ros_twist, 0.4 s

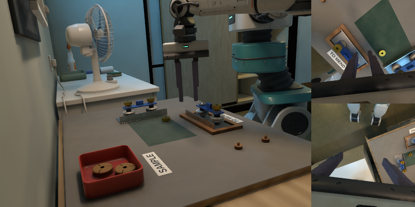R 373 8 353, 0 0 -100, 0 100 0, 128. L 328 436 98, -1 0 -100, 100 4 -1, 32. Base. Camera 295 1189 273, 17 -95 -24, -98 -16 -8

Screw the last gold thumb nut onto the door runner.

right_twist: {linear: {x: 0.000, y: 0.000, z: 0.000}, angular: {x: 0.00, y: 0.00, z: 0.00}}
right_gripper: {position: 0.128}
left_twist: {linear: {x: 0.154, y: -0.053, z: -0.021}, angular: {x: 0.00, y: 0.00, z: 1.93}}
left_gripper: {position: 0.032}
cmd_vel: {linear: {x: 0.000, y: 0.000}, angular: {z: 0.000}}
